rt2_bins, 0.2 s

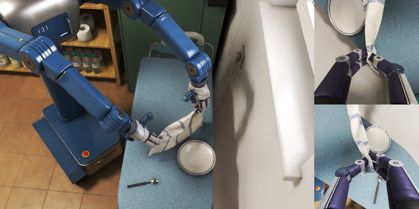R 746 75 1034, 28 54 -79, 96 -16 23, 0, tips 0 -2 145, 12 10 147, -12 9 146. L 751 297 1032, 18 0 -98, -98 1 -18, 0, tips 0 11 145, 12 -1 146, -12 0 146. Camera 1171 -270 2063, -44 36 -82, 64 77 0

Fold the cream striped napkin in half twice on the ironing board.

0 128 128 128 128 128 128 255 128 128 128 128 128 128 128 127 128 128 128 128 128 128 128 255 128 128 128 128 128 128 128 128 128
